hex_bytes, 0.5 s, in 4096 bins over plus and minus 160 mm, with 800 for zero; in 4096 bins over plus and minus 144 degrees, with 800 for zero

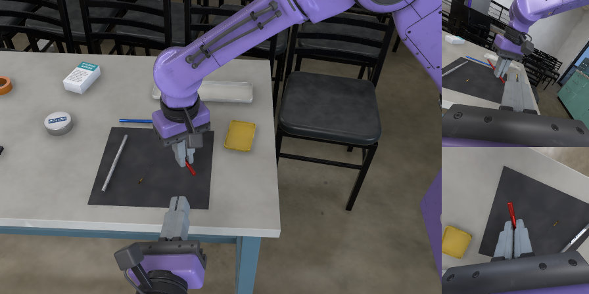R -65 629 561, 0 100 0, -87 0 -50, 6. L -57 543 379, 10 0 100, 97 -24 -9, 2. Camera 693, 1 73 68, 100 -1 0

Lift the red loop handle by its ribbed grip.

7856F866A7FD7FF569FFF800800800800800800FFF
